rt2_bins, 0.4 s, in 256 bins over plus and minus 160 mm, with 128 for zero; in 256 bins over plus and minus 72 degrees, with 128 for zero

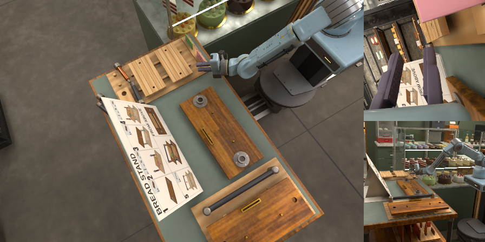R 776 -93 66, 78 -58 -24, -19 14 -97, 26. Base. Camera 1064 328 853, -11 -30 -95, -87 49 -5

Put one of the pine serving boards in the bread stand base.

0 134 126 103 129 127 128 162 128 128 128
